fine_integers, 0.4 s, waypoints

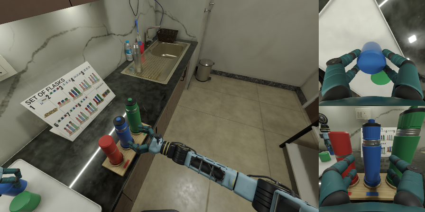R 442 101 996, 41 91 0, 91 -41 0, 75, tips 19 -45 131, 19 45 131, -19 45 131, -19 -46 131. L 266 604 941, 0 0 -100, 51 -86 0, 45, tips 19 30 130, 19 -31 131, -19 -31 131, -19 30 131. Base. Camera 132 0 1544, 68 -2 -74, -3 -100 0
44219,10062,99604,-15178,-9742,-15136,7463,1883,-4533,13085,1857,4549,13084,-1857,4545,13098,-1857,-4567,13099,26575,60424,94137,-30286,-8234,4,4463,1937,2954,13029,1857,-3129,13068,-1857,-3142,13058,-1857,2955,13065,0,0,0

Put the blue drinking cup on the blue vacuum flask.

46076,14347,99644,-15177,-9815,-15162,7478,1882,-4568,13085,1857,4651,13066,-1857,4651,13084,-1857,-4612,13102,31335,55305,99201,-28785,-12519,14,3089,1873,1439,12669,1857,-835,12411,-1857,-780,12393,-1857,673,12404,66,67,-4
